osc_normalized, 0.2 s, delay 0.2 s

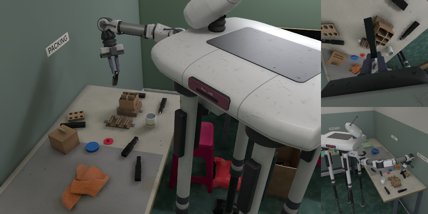R 761 49 227, -37 8 -93, -19 -98 -1, 16. Base. Camera -415 649 915, 66 -49 -57, -60 -80 -2

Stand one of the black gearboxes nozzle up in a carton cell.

[-0.072, -0.008, 0.031, 0.052, 0.132, -0.177, 1.00, 0.000, 0.000, 0.000]
